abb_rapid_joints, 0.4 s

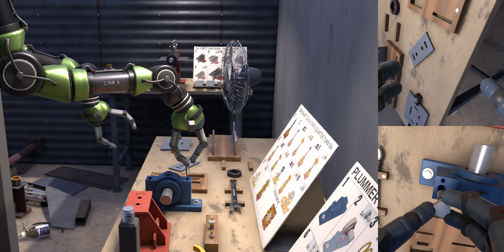R joints -27 6 84 -9 -51 -166, 521 -7 952, 0 0 -100, -96 -29 0, 6, tips 0 -14 145, 12 10 146, -12 9 146. L joints 3 -42 116 1 -68 10, 282 244 938, 70 14 -70, -68 -19 -71, 80, tips 0 50 145, 12 -48 146, -12 -48 146. Torso joints 839. Base. Camera 599 -1113 1350, -6 96 -27, 100 7 0
T_ROB_R: MoveAbsJ [-27.4,6.1,84.0,-8.9,-50.9,-166.1], vmax, fine, tool0;
T_ROB_R: g_MoveTo 6.2;
T_ROB_R: Set_thumb [0.0,-14.1,144.6];
T_ROB_R: Set_index [11.5,9.7,146.1];
T_ROB_R: Set_middle [-11.5,8.7,146.5];
T_ROB_L: MoveAbsJ [3.1,-42.2,115.8,1.4,-68.0,10.1], vmax, fine, tool0;
T_ROB_L: g_MoveTo 80.2;
T_ROB_L: Set_thumb [0.0,49.7,145.0];
T_ROB_L: Set_index [11.5,-47.5,146.5];
T_ROB_L: Set_middle [-11.5,-47.8,146.4];
Set_torso [839.3];
Set_base [0.0,0.0,0.0];

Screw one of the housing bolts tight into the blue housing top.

T_ROB_R: MoveAbsJ [-27.0,6.2,81.5,-9.0,-48.5,-166.0], vmax, fine, tool0;
T_ROB_R: g_MoveTo 0.0;
T_ROB_R: Set_thumb [0.0,-6.5,141.9];
T_ROB_R: Set_index [11.5,3.8,143.6];
T_ROB_R: Set_middle [-11.5,1.9,143.7];
T_ROB_L: g_MoveTo 80.3;
T_ROB_L: Set_thumb [0.0,49.5,145.0];
T_ROB_L: Set_index [11.5,-47.8,146.5];
T_ROB_L: Set_middle [-11.5,-48.0,146.4];
